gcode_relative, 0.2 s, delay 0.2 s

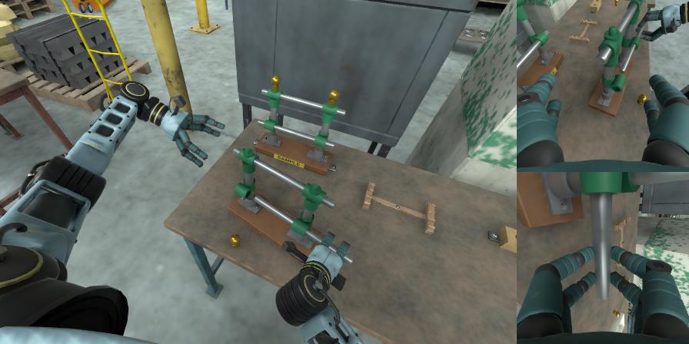R 433 -35 141, 79 -21 -57, 55 -16 82, 13, tips 19 -15 130, 19 14 130, -19 15 130, -19 -14 130. L 536 358 266, 13 -86 -49, -99 -15 0, 109, tips 18 62 131, 19 -63 131, -19 -63 131, -19 63 131. Base. Camera 125 34 720, 61 26 -75, 40 -92 0

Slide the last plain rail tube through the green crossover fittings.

T1 G91 G1 X0.3 Y-0.7 Z-0.3 A0.0 B0.0 C0.0 S0.0
T2 G91 G1 X0.0 Y0.0 Z0.0 A0.0 B0.0 C0.0 S109.1
